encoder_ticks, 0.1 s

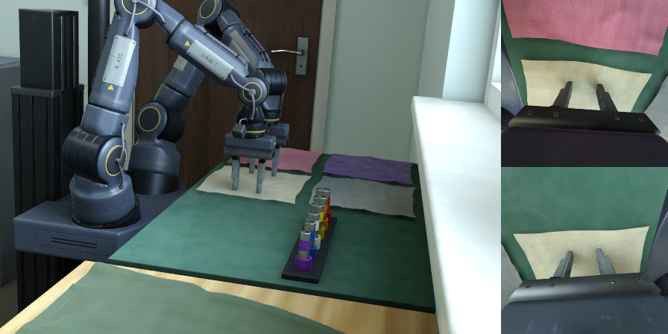R joints -73 36 -60 109 14 58 -82, 380 -78 795, 0 0 -100, -100 0 0, 44. L joints -12 23 19 109 -28 62 -44, 384 82 796, 0 0 -100, 100 -1 0, 46. Torso joints 312. Base. Camera 678 -1469 1206, -20 95 -25, 97 22 6
1217,2459,1360,3294,2203,2706,1119,44,1910,2315,2262,3288,1726,2758,1549,46,312,0,0,2048

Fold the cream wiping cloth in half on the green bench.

1226,2465,1368,3296,2208,2695,1115,44,1913,2323,2259,3290,1726,2749,1552,46,312,0,0,2048
